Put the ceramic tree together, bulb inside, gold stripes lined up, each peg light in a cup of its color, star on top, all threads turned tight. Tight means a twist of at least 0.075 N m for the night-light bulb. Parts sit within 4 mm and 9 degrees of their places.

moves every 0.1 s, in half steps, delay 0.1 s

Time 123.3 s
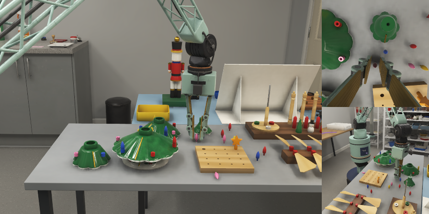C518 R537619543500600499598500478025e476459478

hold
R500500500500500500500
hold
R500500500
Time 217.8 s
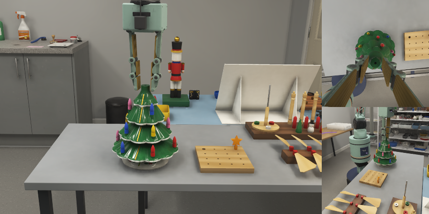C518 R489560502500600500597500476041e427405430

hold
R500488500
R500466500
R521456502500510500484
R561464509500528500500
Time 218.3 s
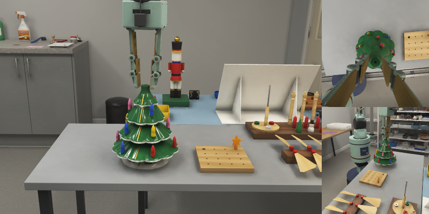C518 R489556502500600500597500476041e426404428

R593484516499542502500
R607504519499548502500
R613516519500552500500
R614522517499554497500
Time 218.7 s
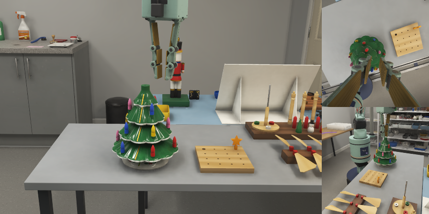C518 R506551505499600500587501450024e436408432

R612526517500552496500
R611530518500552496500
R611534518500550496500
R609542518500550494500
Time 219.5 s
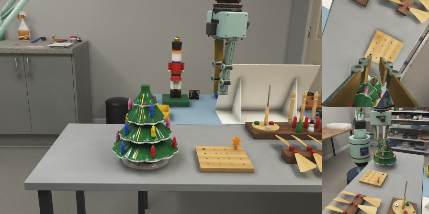C518 R554567512498600499527500404025e471432447

R561588509502528494500
R542588508500520494500
R526578504500512494500
R514564501502506494500
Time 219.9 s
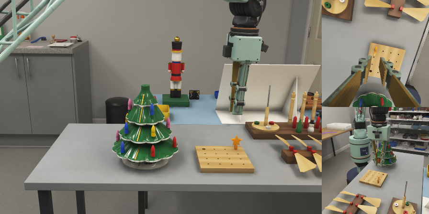C518 R567585515498600499505499400024e484446453

R507546499
R503530499
R500516500
hold
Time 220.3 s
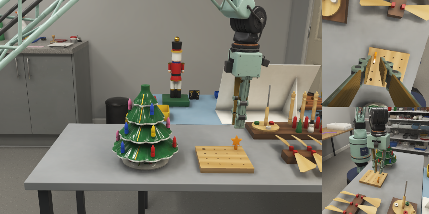C518 R569596515499600500503500400024e488451455

hold
hold
hold
R502518501500502500500
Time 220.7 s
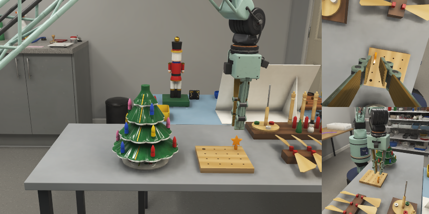C518 R569597515500600500503500400025e487451455

R502538501500504500500
R502554501500504500500
R500554500
R500546500
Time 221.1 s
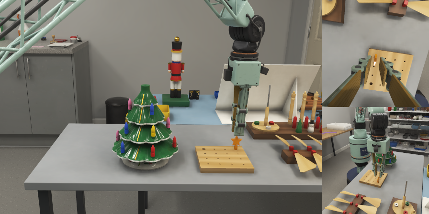C518 R569604515500600500501500400025e490454457

R498532499
R498514499
R500506500
R500500500
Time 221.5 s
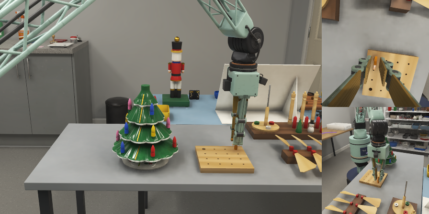C518 R569611515500600500500500400025e492458459

R500500500500500500476
hold
hold
hold
hold
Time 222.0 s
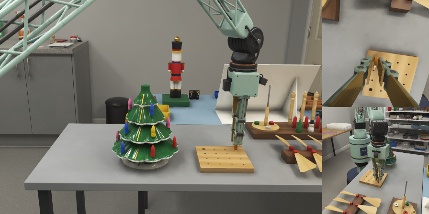C518 R569611515500600500500500400009e492458459

hold
hold
hold
R500478500
R496454499
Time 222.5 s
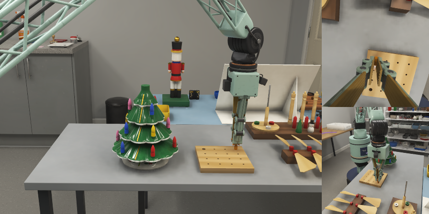C518 R569611515500600500500500400007e492458459

R476430495500502500500
R452420492500506500500
R430416487499508502500
R420424485499508504500
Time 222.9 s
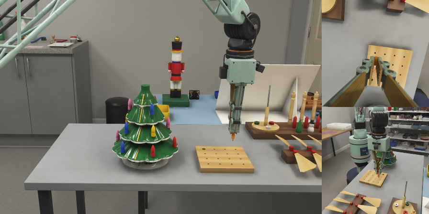C518 R564598514501600501498501400007e484447455

R415430486497508503500
R413430487496508505500
R412432484498508506500
R412432484498508506500
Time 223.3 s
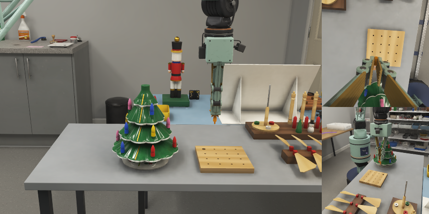C518 R545581511502600501492501400007e468430448

R412432484498508506500
R413432485498508506500
R413432485498508506500
R412432484498508506500
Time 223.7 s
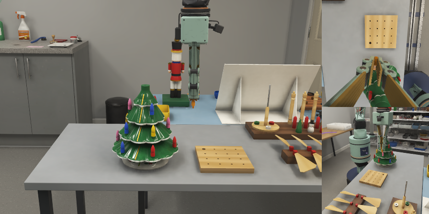C518 R526566507502600501486501401007e451417440

R412432484498508506500
R415434486498508506500
R421440488498508506500
R432448488498508506500
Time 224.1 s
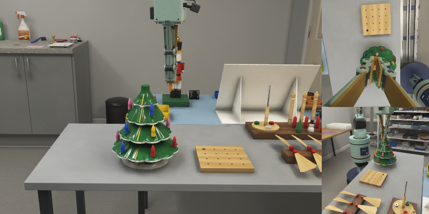C518 R507551503502600501479502402007e434407430

R445458491
R460468493499504504500
R474478496
R484486498
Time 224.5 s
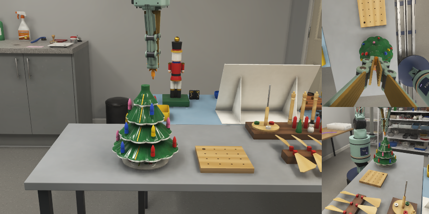C518 R494542501501600501475501403007e423402423

R493496501
hold
R500500500
hold
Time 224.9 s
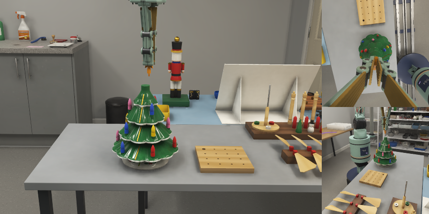C518 R492540501500600500475500403007e422401422

hold
hold
R490518503
R483534506
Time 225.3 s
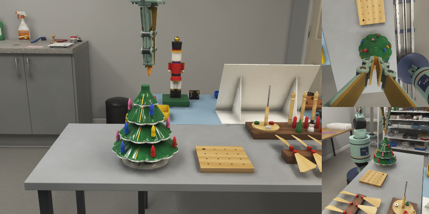C518 R492540501500600500475500403007e422401422

R487538506
R493534501
R497526501
R498518499
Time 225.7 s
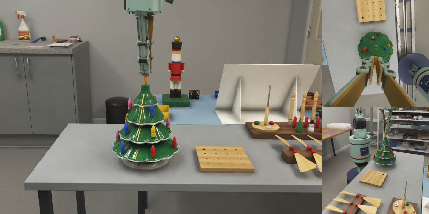C518 R489547502500600500475500403007e423402425

R501510498
hold
hold
R500502500500500500519
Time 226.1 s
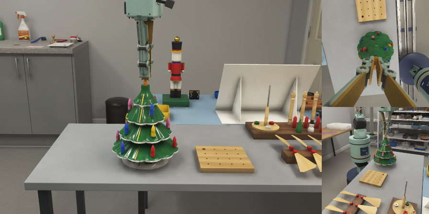C518 R489550502500600500475500403007e424402425

hold
hold
hold
hold
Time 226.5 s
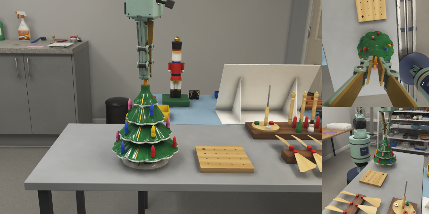C518 R489550502500600500475500403023e424402425

hold
R500496500
R500482500
R498462499
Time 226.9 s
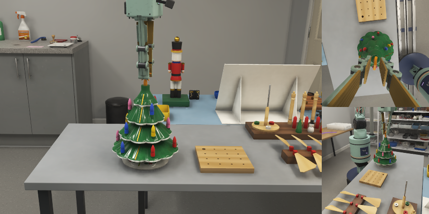C518 R489549502500600500475500403026e424402425

R493438491
R483426478497500501534
R463442457
R448470441
